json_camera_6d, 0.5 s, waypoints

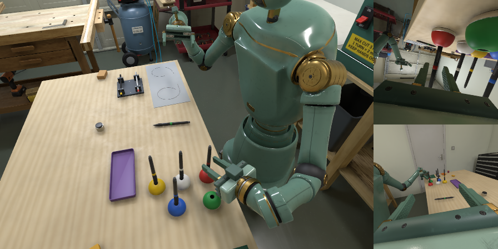R -34 -343 928, 3 75 -66, -100 -3 -9, 110. L 73 119 652, -59 -33 73, -78 47 -42, 34. Camera 635, -4 -71 -70
{"right": {"position": [-0.034, -0.343, 0.928], "rotation": [0.085, -0.660, -0.747, -0.996, -0.032, -0.085], "gripper": 0.110}, "left": {"position": [0.073, 0.119, 0.652], "rotation": [0.207, 0.819, 0.535, -0.779, 0.469, -0.417], "gripper": 0.034}}

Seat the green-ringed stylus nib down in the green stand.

{"right": {"position": [-0.034, -0.343, 0.928], "rotation": [0.086, -0.660, -0.747, -0.996, -0.032, -0.086], "gripper": 0.110}, "left": {"position": [0.104, 0.104, 0.578], "rotation": [0.416, 0.787, 0.455, -0.647, 0.608, -0.459], "gripper": 0.034}}
